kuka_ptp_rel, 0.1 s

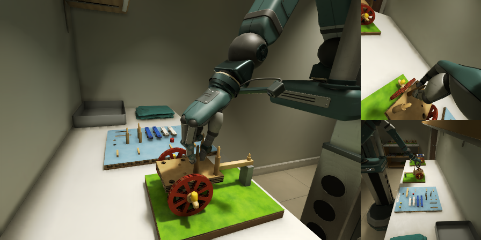R joints -101 39 108 -6 -1, -64 574 149, 1 3 -100, -21 98 3, 0, tips 15 37 124, 16 59 125, 7 45 63. Torso joints 708. Base. Camera -350 731 326, 88 -36 -30, -36 -93 5

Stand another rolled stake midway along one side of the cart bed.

PTP_REL {A1 0.00, A2 0.25, A3 -0.10, A4 -0.15, A5 0.00}
GRIP(0.0)
